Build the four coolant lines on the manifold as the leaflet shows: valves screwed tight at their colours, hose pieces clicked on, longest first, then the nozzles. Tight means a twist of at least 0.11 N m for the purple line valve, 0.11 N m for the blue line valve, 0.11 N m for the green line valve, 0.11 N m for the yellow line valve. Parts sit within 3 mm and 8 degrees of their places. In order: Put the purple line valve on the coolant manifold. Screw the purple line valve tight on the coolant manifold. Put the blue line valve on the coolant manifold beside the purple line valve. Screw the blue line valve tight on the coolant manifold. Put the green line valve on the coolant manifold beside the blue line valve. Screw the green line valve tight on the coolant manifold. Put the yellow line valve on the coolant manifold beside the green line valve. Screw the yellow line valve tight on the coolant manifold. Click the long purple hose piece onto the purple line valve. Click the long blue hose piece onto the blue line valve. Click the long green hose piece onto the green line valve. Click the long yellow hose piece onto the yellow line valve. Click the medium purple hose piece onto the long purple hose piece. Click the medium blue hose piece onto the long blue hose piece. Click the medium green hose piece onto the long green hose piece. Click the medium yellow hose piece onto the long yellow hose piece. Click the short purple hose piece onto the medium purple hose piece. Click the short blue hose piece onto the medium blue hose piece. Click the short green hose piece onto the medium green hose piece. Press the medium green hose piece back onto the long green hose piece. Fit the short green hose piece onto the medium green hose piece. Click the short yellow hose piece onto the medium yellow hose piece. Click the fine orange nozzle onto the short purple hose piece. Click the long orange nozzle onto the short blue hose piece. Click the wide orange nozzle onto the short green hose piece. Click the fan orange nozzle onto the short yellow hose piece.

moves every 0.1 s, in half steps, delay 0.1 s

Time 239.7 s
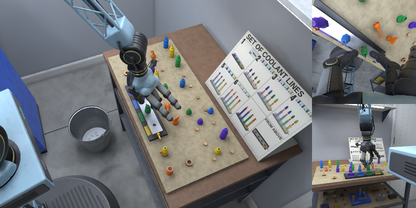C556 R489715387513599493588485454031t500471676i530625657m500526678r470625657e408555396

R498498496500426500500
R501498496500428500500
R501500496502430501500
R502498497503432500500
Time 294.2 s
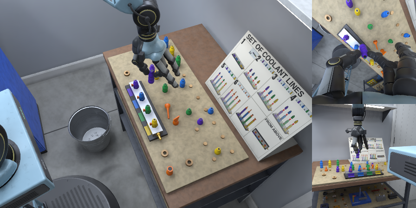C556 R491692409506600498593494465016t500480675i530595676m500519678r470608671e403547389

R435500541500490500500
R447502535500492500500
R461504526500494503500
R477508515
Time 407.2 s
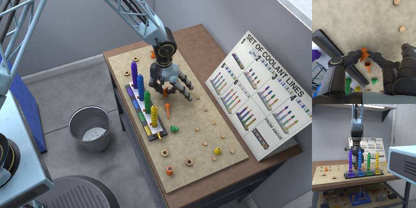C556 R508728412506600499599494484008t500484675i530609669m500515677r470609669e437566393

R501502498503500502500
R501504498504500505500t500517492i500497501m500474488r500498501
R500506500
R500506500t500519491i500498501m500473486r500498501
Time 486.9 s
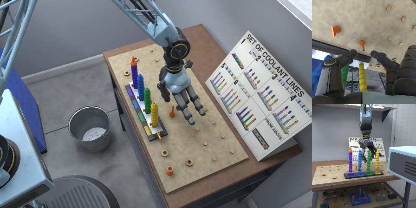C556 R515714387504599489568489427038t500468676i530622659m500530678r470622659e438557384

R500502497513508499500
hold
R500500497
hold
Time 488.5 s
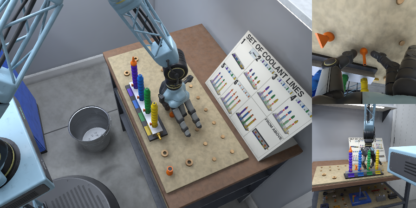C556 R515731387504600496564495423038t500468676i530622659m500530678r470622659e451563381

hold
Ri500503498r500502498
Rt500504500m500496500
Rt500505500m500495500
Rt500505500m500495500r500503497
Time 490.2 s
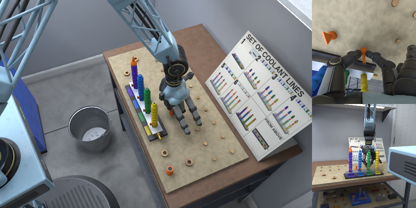C556 R515725387504600496563495423008t500482675i530619661m500514677r470618663e448560380

R479392512499490502500t500506498i500496503m500492497
R465382517497486500500t500507498i500496503m500491497r500501499
R453382520497480500500i500498501m500490496
R441388526499476502500t500508497i500498501m500489495
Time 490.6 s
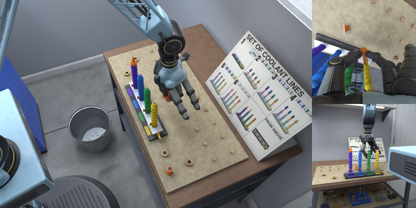C556 R509701390505600496570494429006t500483675i530615665m500513677r470616664e434546374

R433396530499472502500t500509497i500498502m500487495r500502498
R429410532499470502500t500509496i500497502m500486494r500502498
R429424532499470502500
R436444530499472502500t500511495m500484493r500503497
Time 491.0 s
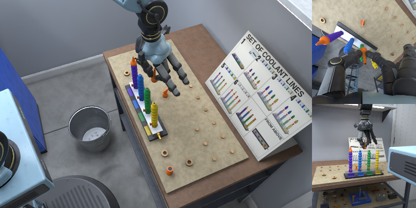C556 R495679396506600497583494445006t500484675i530612667m500513677r470613667e416532362

R445462527499474502500i500498501m500482493r500504497
R459482519499482502500
R473498513499488502500t500512495i500498502m500480491r500504497
R487506508t500513495i500498502m500479491r500502498
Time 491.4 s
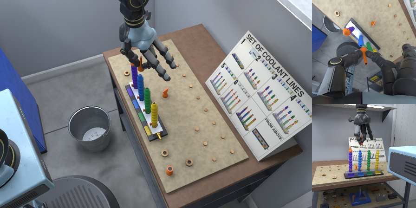C556 R484672401506600498591494459005t500484675i530610668m500513677r470614666e408527354

Rt500514494i500497502m500479490r500501499
Rt500515494i500498501m500478489r500501499
Rt500516493m500477488
Ri500498501m500476488r500503498
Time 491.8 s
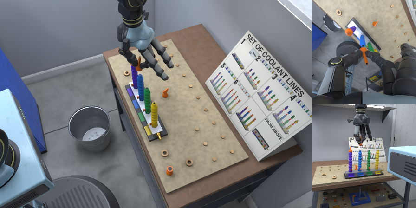C556 R483673402505600498592494461004t500485675i530607670m500512677r470611668e407527355

R500504500500500497500t500517493m500474487r500503498
R497510500499500494500
R497520500497500490500t500518492i500497501m500472485r500500499
R499532502496500489500
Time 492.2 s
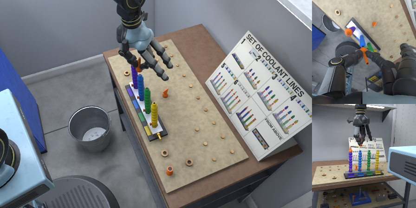C556 R483675402508600497592491461003t500485675i530606671m500512677r470613667e407527355

R499536502496500492500t500519491i500497501m500470484r500499501
R500530500i500498501m500469483r500493504
R501524498
R501518498501500498500t500520490i500498502m500467482r500499501
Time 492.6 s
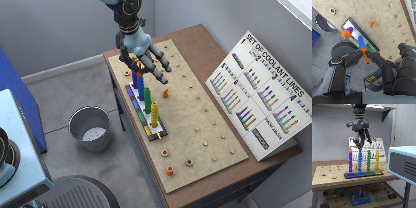C556 R483682402513599495591486461003t500486675i530602672m500512677r470608670e406529361

R500516500t500521489m500466480
R498518499
R500524497t500522489i500497501m500464479r500504497
R500526500i500497501m500463478r500501499
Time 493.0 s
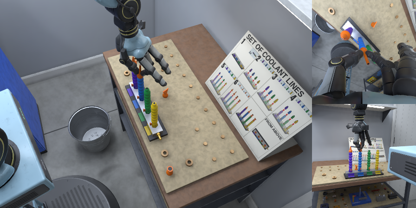C556 R483684403513599495591486461003t500486674i530600674m500513677r470608670e407530363

R500522500t500523488i500497501m500462477
R500522497t500523488i500498501m500461476
R500518497498500499500
R498508499496500495500t500523488i500498501m500459476r500503498
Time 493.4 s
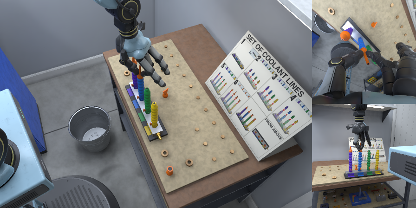C556 R483685403514599496591486461003t500487674i530597675m500514677r470605672e408531363

R498500499496500495500
R500496497
R500494497
hold
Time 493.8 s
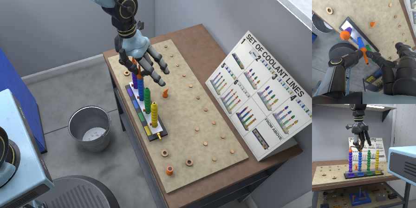C556 R483684403516598494591483461004t500486674i530596676m500514677r470604673e405531364

hold
Rt500518491m500470484r500502498
R501498498t500505498m500491497r500501500
R500496500t500499500m500500501r500501500
R500494500m500501500
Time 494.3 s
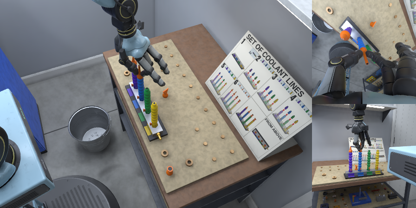C556 R483684402516598494591483461005t500485675i530595676m500514678r470603674e405531364

R500484500t500500499
R500470500m500500499
R500450497t500497500i500502499m500503499r500502499
R502432491t500491501i500512494m500508500r500509494
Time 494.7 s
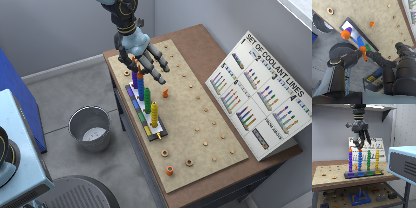C556 R483681403516598494591483461009t500483675i530595676m500516678r470604673e404529362

R510424466500496503500t500488501i500517491m500510500r500512492
R522428437500492503500t500491501i500516490r500515488
R535460409499492504500i500515489r500510492
R540496392499490504500i500513490m500502500r500509493
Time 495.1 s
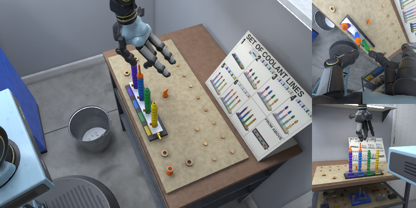C556 R485665395516599495592483464027t500474675i530611668m500524678r470614666e401523347

R541524391501488506500r500509492
R538536391501488506500i500505496r500505496
R535544399499490504500r500504496e534506505
R532550409500492503500r500502498e537512517
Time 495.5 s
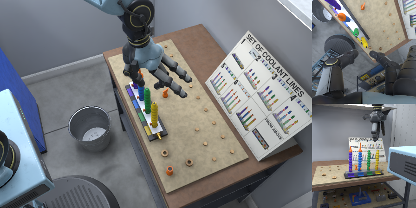C556 R493668372512599497595488472031t500472676i530624658m500526678r470622659e407521339

R530552418500492503500e545514513
R529554420499492502500e553516512
R528558421499492502500e555522523
R527566423500492503500e563532539
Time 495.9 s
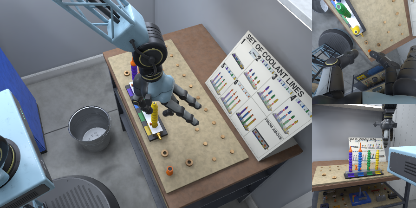C556 R500680353509600498597490478031t500472676i530624657m500526678r470624657e417524341

R528574421502492501500e573542546
R530582423502492501500e586550546
R529586427502494501500e594556534
R523584442500494500500e592552510
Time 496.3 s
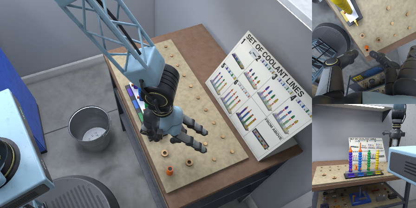C556 R505696335507600499599493485031t500472676i530624657m500526678r470624657e433533351

R516578455e585542486
R510566470501498498500e572534476
R506558482501498498500e558528475
R503544492500498500500e541522481
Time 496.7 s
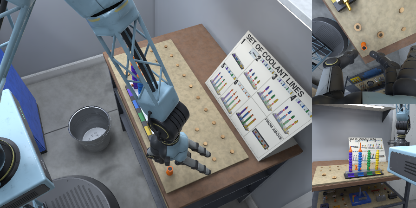C556 R509713325506600499599494487031t500472676i530624657m500526678r470624657e452543350

R500528497e526514485
R498514499e513506492
hold
hold
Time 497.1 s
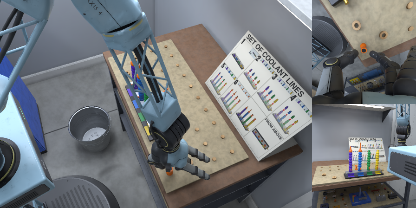C556 R509720324505600499599495488031t500472676i530624657m500526678r470624657e459547347

hold
R502510501
R502522501
R500534500
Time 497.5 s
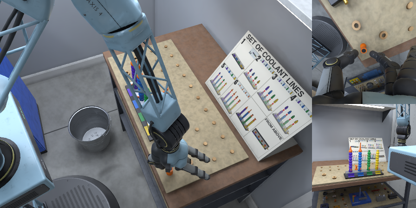C556 R509721324506600499599494488031t500472676i530624657m500526678r470624657e460547347

R500542500
R500538500
R500526500
R500512500
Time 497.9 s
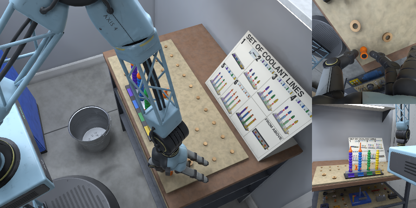C556 R509729324505600499599495488031t500472676i530624657m500526678r470624657e467552344

hold
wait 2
Rt500501500m500498500
Rt500505500m500495500
hold
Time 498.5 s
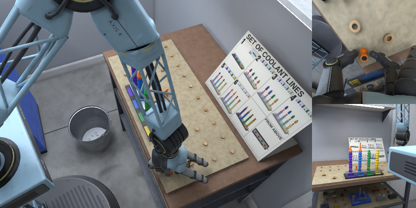C556 R509731324505600499599495488030t500472676i530624657m500526678r470624657e468553343

Rt500505500m500495500
Rt500505500m500495500
Rt500505500m500495500
Rt500505500m500495500
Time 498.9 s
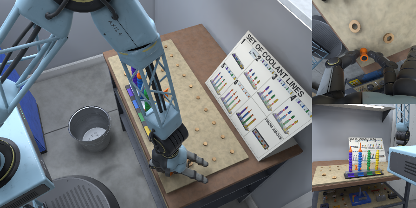C556 R509731324505600499599495488019t500478676i530624657m500520678r470624657e468553343

Rt500505500m500495500
Rt500504498i500499500m500492497r500499501
Rt500504498i500497502r500497503
R500498500t500506498i500496504m500491497r500495504
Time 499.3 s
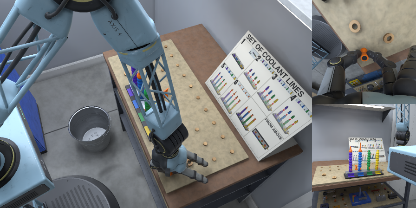C556 R509731324505600499599495488012t500481676i530623658m500517678r470624657e468553343

R500488500r500495504
R499474502i500496504
R496452505i500498501r500498502
R496432509i500500499r500498502
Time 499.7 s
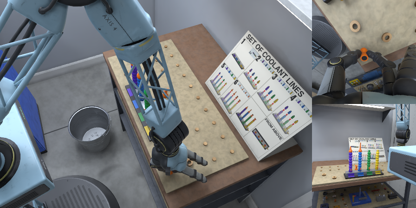C556 R509727324506600500599494488011t500481676i530620662m500516678r470619662e466551344

R491414523e418446517
R484402538i500504497e406434496
R481398553e402432485
R476402567e405438477
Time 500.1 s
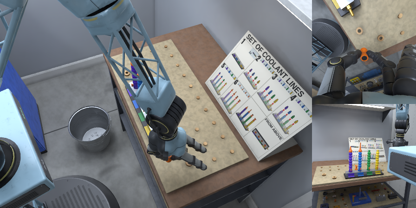C556 R507707330506600500599494488011t500482676i530617664m500516678r470617663e449539346

R472412579e413448470
R472418586e423458466
R471426593499502502500e432468475
R469432599
